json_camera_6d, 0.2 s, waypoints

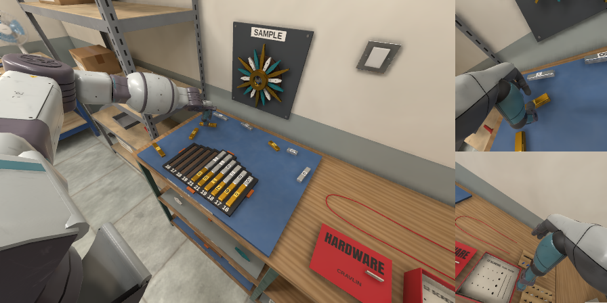R 606 206 217, 0 71 70, 63 -55 56, 119, tips 21 -14 152, 30 130 154, 6 130 155. L -109 -173 993, 3 62 78, -17 77 -61, 9, tips 24 -38 133, 26 -79 136, 9 -54 93. Base. Head 39 44. Camera 619, 0 -71 -70
{"right": {"position": [0.606, 0.206, 0.217], "rotation": [-0.779, -0.438, 0.448, 0.627, -0.545, 0.557], "gripper": 0.119, "thumb": [0.021, -0.014, 0.152], "index": [0.030, 0.130, 0.154], "middle": [0.006, 0.130, 0.155]}, "left": {"position": [-0.109, -0.173, 0.993], "rotation": [0.985, 0.118, -0.126, -0.171, 0.773, -0.611], "gripper": 0.009, "thumb": [0.024, -0.038, 0.133], "index": [0.026, -0.079, 0.136], "middle": [0.009, -0.054, 0.093]}, "base": [0.000, 0.000, 0.000], "head": [0.678, 0.774]}

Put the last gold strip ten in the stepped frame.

{"right": {"position": [0.606, 0.206, 0.217], "rotation": [-0.779, -0.438, 0.448, 0.627, -0.546, 0.557], "gripper": 0.119, "thumb": [0.021, -0.014, 0.152], "index": [0.030, 0.130, 0.154], "middle": [0.006, 0.130, 0.155]}, "left": {"position": [-0.109, -0.173, 0.993], "rotation": [0.985, 0.121, -0.125, -0.173, 0.773, -0.610], "gripper": 0.009, "thumb": [0.024, -0.038, 0.133], "index": [0.026, -0.079, 0.136], "middle": [0.009, -0.055, 0.093]}, "base": [0.000, 0.000, 0.000], "head": [0.677, 0.774]}
